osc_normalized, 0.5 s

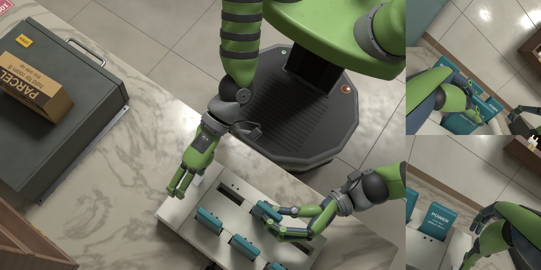R 746 -7 126, 35 1 -93, 93 -6 35, 71, tips 15 -2 145, 23 83 144, 6 84 143. L 697 179 129, 41 -89 -20, -91 -39 -11, 14, tips 15 -25 147, 24 -54 144, 5 -54 145. Camera 928 158 1024, -30 -22 -93, -60 80 1

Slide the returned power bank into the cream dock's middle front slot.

[-0.001, 0.010, -0.022, -0.043, -0.029, 0.054, -0.20, 0.000, 0.000, 0.000, 0.000, 0.000, 0.000, 0.000, 0.000, 0.000, 0.002, -0.003, -0.015, 0.000, 0.000, 0.000, 1.00, 0.000, 0.000, 0.000, 0.000, 0.000, 0.000, 0.000, 0.000, 0.000]
